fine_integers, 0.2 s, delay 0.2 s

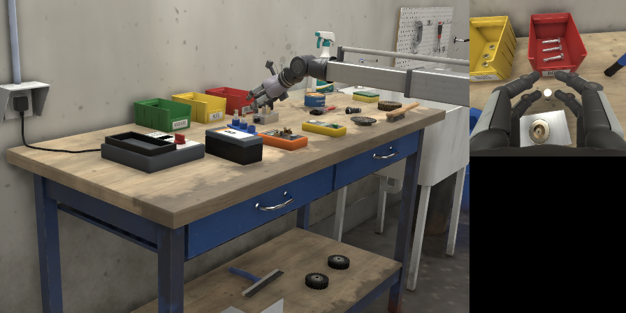R -8 -1159 60, -4 -80 -59, -100 5 0, 22, tips 18 -19 147, 18 19 147, -18 19 147, -18 -19 147. Camera 1576 50 453, -74 -61 -29, -64 77 3
-781,-115932,6031,16096,-16950,8102,2230,1842,-1917,14697,1842,1913,14676,-1842,1907,14671,-1842,-1893,14668

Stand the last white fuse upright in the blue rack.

-780,-115937,6073,16112,-16964,8084,499,1842,-878,14703,1842,1003,14683,-1842,1097,14679,-1842,-1087,14678
